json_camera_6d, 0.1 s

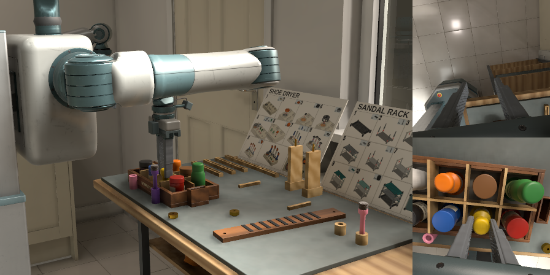R -122 104 1657, 1 98 21, 48 18 -86, 31. L -368 -115 2013, 2 98 21, 86 -12 50, 54. Base. Camera 541, -1 -98 -22
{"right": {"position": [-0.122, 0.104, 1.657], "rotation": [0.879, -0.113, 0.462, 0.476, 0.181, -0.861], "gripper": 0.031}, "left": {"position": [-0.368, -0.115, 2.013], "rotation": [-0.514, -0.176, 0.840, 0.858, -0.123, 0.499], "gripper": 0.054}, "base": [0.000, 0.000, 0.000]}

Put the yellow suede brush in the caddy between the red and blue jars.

{"right": {"position": [-0.121, 0.104, 1.658], "rotation": [0.879, -0.112, 0.463, 0.476, 0.180, -0.861], "gripper": 0.043}, "left": {"position": [-0.367, -0.115, 2.013], "rotation": [-0.514, -0.177, 0.839, 0.858, -0.123, 0.499], "gripper": 0.054}, "base": [0.000, 0.000, 0.000]}
